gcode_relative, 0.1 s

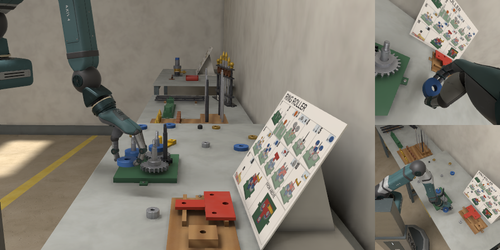R 112 -469 99, 0 0 -100, 8 -100 0, 49, tips 15 11 124, 24 75 126, 6 75 125. Base. Camera -705 -1114 437, 85 48 -23, 50 -87 1

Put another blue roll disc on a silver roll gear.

G91 G1 X19.5 Y2.3 Z9.5 A0.1 B0.1 C2.5 S34.7
